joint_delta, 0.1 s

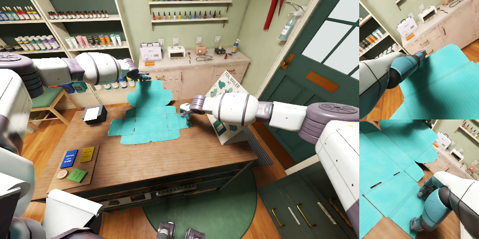R joints 84 23 -102 94 45 -47 54, 670 121 23, 0 0 -100, 80 60 0, 65, tips 22 16 153, 30 101 155, 6 100 154. L joints 97 55 -110 76 59 -46 63, 829 503 113, 2 0 -100, -92 -39 -2, 0, tips 84 -117 98, 33 -100 130, 6 -105 138. Torso joints 563. Base. Head 14 49. Camera 109 19 661, 64 16 -75, 25 -97 0

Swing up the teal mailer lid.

R492499497494485507503485t499505500i500498500m501502501 L548544505588499441509500t500499499i500501500m500500500 T498 B500500500 E499499
